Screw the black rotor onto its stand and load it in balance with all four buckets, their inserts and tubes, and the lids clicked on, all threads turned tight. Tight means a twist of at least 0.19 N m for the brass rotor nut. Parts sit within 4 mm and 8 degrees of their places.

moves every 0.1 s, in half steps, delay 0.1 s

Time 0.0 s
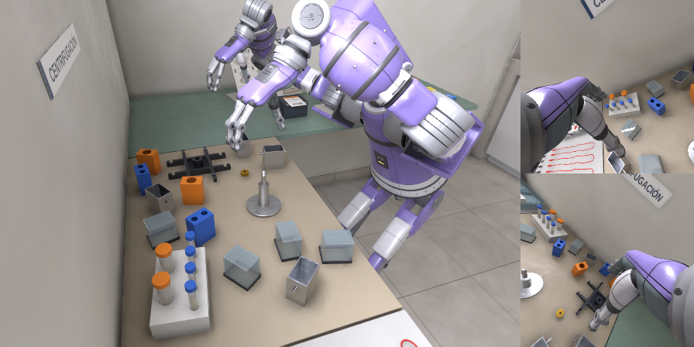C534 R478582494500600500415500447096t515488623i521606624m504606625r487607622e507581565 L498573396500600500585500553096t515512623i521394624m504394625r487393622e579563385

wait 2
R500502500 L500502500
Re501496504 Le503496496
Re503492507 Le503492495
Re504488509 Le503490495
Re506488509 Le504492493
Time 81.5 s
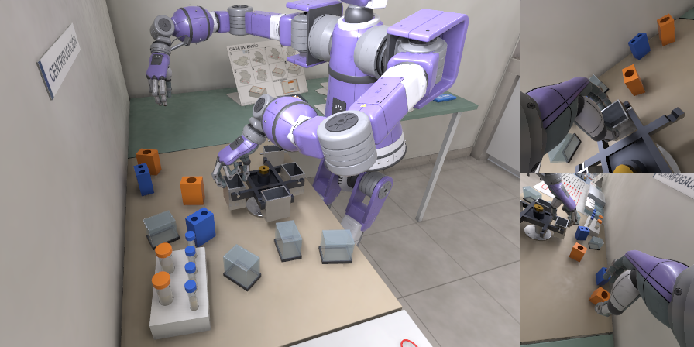C534 R421599512500600500489500401051t515514624i524580625m507580626r490540566e483550574 L481629439502600498596499529048t515485625i524422626m506422626r489457556e538568380

L535466569500552500500i500495500r501503506e492472500
L542486584502564500500r501502507e489480506
L544502591502570500500r501501506e485490511
L544512591502572500500r500500504e482498517
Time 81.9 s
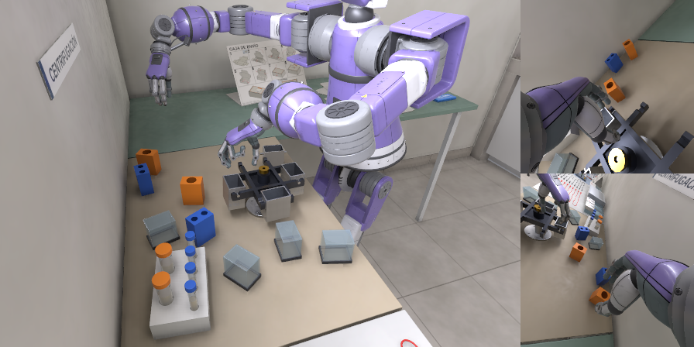C534 R421599512500600500489500401051t515514624i524580625m507580626r490540566e483550574 L488623454500600498599499489059t515490625i524416626m506416626r490460562e536564381

L545516589502572500500
L544518591502572498500r500500501
L546518593500572498500
L542518591500570498500e459484549
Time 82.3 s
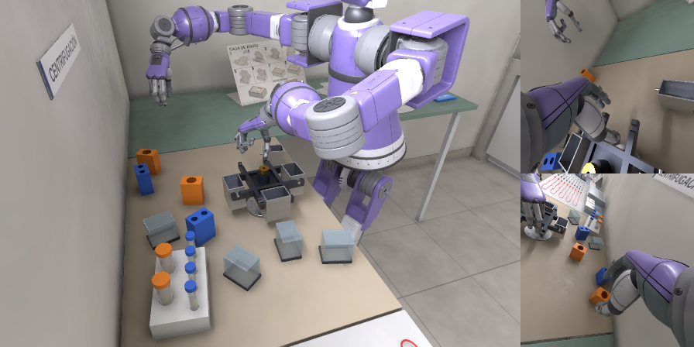C534 R421599512500600500489500401051t515514624i524580625m507580626r490540566e483550574 L498627473500600499580499441059t515491625i524416626m506416626r490460566e530564387

L542518591502570498500e456478556
L544518591502570498500e453474568
L543520587502568498500e457488571
L537520579502562500500e470516565
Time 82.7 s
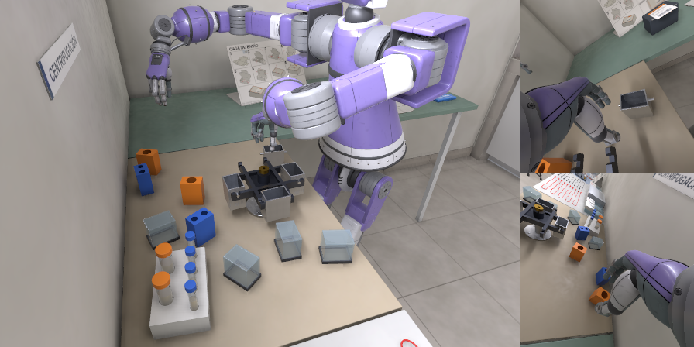C534 R421599512500600500489500401051t515514624i524580625m507580626r490540566e483550574 L507630492500600499541499409059t515491625i524416626m506416626r490460566e520559401

L527526559502544500500e486540546
L515528534500526500500e499546526
L509526514500514498500e504542511
L504516503e506530499
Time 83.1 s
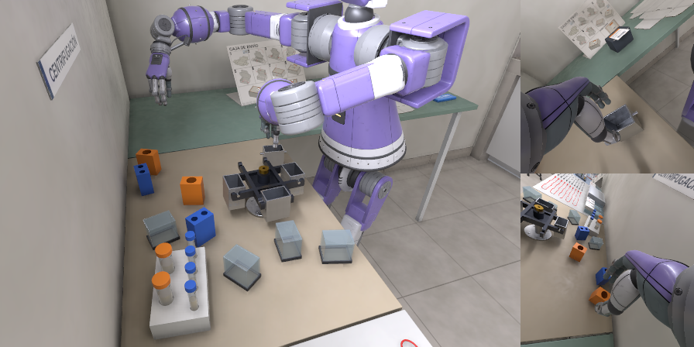C534 R421599512500600500489500401051t515514624i524580625m507580626r490540566e483550574 L512636503500600499514499401059t515491625i524416626m506416626r490460566e519568408

L500508500e507516497
hold
hold
hold
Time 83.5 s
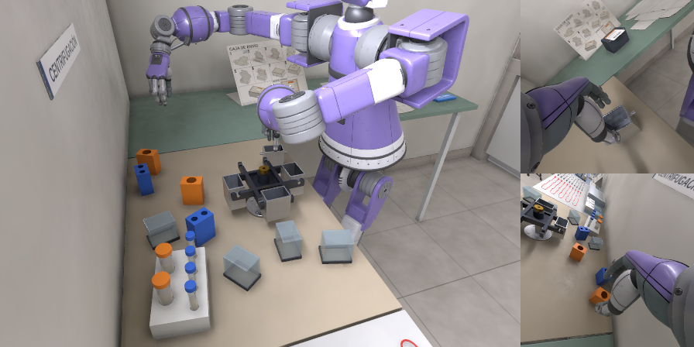C534 R421599512500600500489500401051t515514624i524580625m507580626r490540566e483550574 L512637503500600500513500401059t515491625i524416626m506416626r490460566e520570408

hold
hold
hold
hold
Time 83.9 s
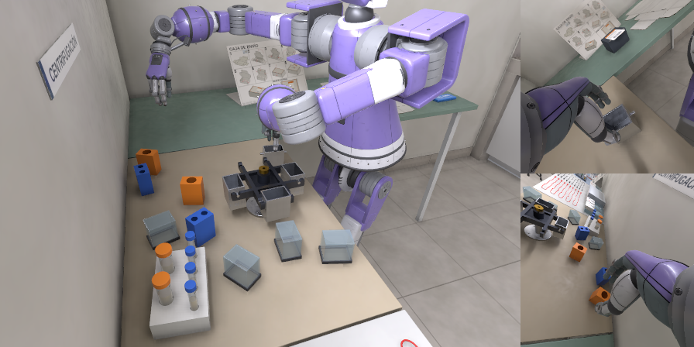C534 R421599512500600500489500401051t515514624i524580625m507580626r490540566e483550574 L512637503500600500513500401059t515491625i524416626m506416626r490460566e520570408

hold
hold
hold
L500506498500498502500e505512497
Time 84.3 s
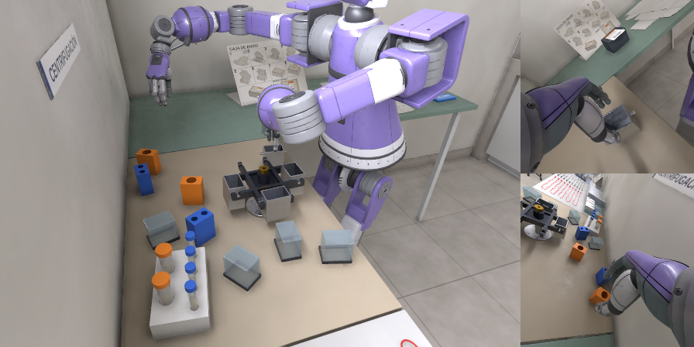C534 R421599512500600500489500401051t515514624i524580625m507580626r490540566e483550574 L512637503500600500513500401059t515491625i524416626m506416626r490460566e520570408

L499514496e509526494
L501524496500498500500e516542493
L498528498t500498500i500503500m500503500e522550494
L498526498t500496500i500505500m500505500e521546496
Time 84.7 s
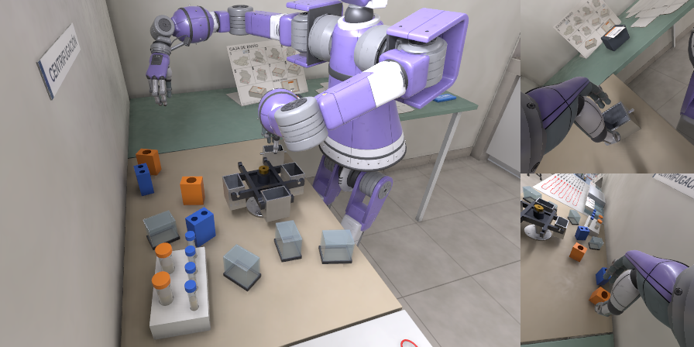C534 R421600512500600500489500401051t515514624i524580625m507580626r490540566e483550574 L512641503500600500514500401059t515491625i524416626m506416626r490460566e523578407

L500520500t500496500m500505500e515532499
L502512500t500496500i500505500m500506500
L500504500t500496500i500505500m500506500
Lt500496500i500505500m500506500
